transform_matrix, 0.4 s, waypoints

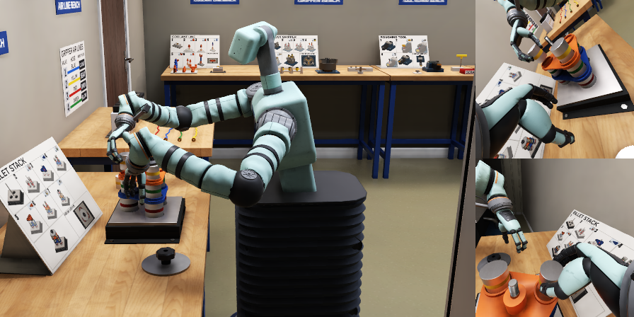R 536 150 222, -39 42 -82, 73 68 0, 34, tips 12 16 104, 18 62 105, 3 63 105. L 479 334 161, 0 0 -100, -55 84 0, 58, tips 12 -4 105, 18 -74 105, 3 -74 105. Base. Camera 225 1801 707, -2 -96 -28, -100 2 0
right matrix: -0.559 0.732 -0.389 0.536 0.600 0.681 0.419 0.150 0.572 0.001 -0.820 0.222; gripper: 0.034; thumb: 0.012 0.016 0.104; index: 0.018 0.062 0.105; middle: 0.003 0.063 0.105
left matrix: -0.837 -0.546 -0.002 0.479 -0.546 0.838 0.000 0.334 0.002 0.001 -1.000 0.161; gripper: 0.058; thumb: 0.012 -0.004 0.105; index: 0.018 -0.074 0.105; middle: 0.003 -0.074 0.105
base: 0.000 0.000 0.000

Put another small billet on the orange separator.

right matrix: -0.559 0.732 -0.390 0.535 0.599 0.682 0.420 0.150 0.573 0.001 -0.820 0.217; gripper: 0.019; thumb: 0.014 0.031 0.101; index: 0.018 0.051 0.103; middle: 0.003 0.058 0.104
left matrix: -0.837 -0.546 -0.002 0.479 -0.546 0.837 0.001 0.334 0.001 0.002 -1.000 0.161; index: 0.018 -0.075 0.105; middle: 0.003 -0.075 0.105
